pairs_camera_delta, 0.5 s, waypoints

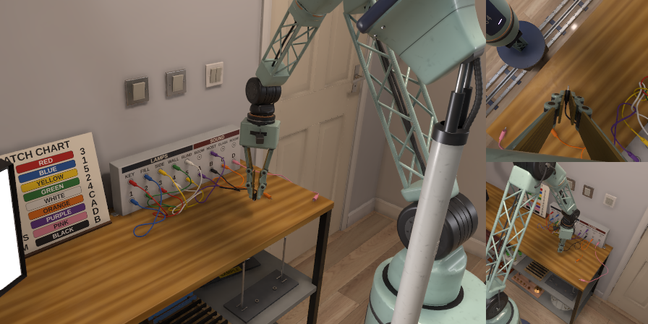R 42 97 1555, -6 95 32, -98 -12 16, 12. Camera 849, 4 -90 -43

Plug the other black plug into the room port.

position x=+11 y=-70 z=+88 rotation rx=-2.0 ry=+47.4 rz=+22.1 grip=-11
